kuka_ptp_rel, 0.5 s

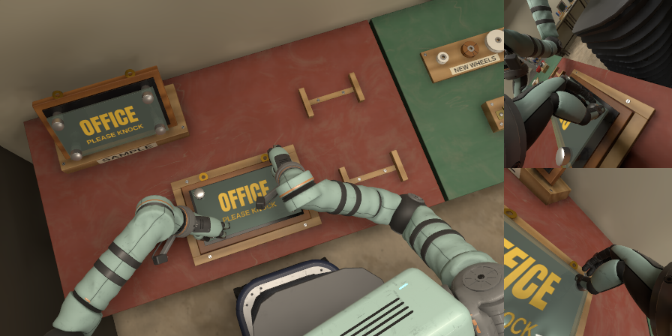R joints 43 12 -43 111 50 -135 110, 461 -14 64, 0 1 -100, 99 -11 0, 13, tips 20 32 102, 18 58 105, 4 57 105. L joints 42 66 -45 119 122 -78 -36, 361 177 61, -1 -1 -100, 28 96 -1, 11, tips 26 -29 103, 20 -52 105, 2 -53 105. Torso joints 219. Base. Camera 234 139 1163, 21 -9 -97, -32 -95 2

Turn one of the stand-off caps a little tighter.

R: PTP_REL {A1 0.15, A2 -0.72, A3 0.69, A4 0.05, A5 0.50, A6 -1.28, A7 0.02}
R: GRIP(33.6)
R: SET_thumb({thumb_x -0.3, thumb_y -0.8, thumb_z 0.3})
L: PTP_REL {A1 0.28, A2 0.48, A3 0.28, A4 0.25, A5 0.77, A6 -0.21, A7 0.13}
L: GRIP(35.3)
L: SET_thumb({thumb_x -9.4, thumb_y 15.8, thumb_z 2.4})
L: SET_index({index_x -0.9, index_y -10.3, index_z 0.4})
L: SET_middle({middle_x 0.0, middle_y -9.3, middle_z 0.1})
